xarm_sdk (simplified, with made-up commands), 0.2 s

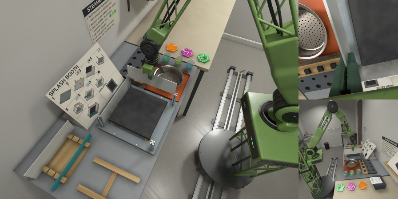R 700 -152 189, 0 1 -100, 32 95 1, 2. Base. Camera 646 458 938, 5 -53 -84, -99 -12 2
arm.set_servo_cartesian([700.3, -152.2, 189.1, 179.5, -0.2, 161.6])
arm.set_gripper_position(17)
base.move(0.0, 0.0, 0.0)

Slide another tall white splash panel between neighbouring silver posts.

arm.set_servo_cartesian([700.1, -152.1, 186.3, 179.5, -0.1, 161.6])
arm.set_gripper_position(1)
base.move(0.0, -0.2, 0.0)
